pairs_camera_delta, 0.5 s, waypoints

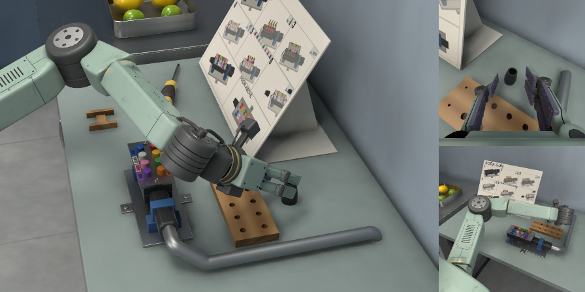R 105 61 1324, 63 20 75, 69 30 -66, 50. Camera 905, 0 -80 -60

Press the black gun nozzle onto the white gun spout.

position x=+3 y=+7 z=+9 rotation rx=+0.0 ry=+0.3 rz=-0.2
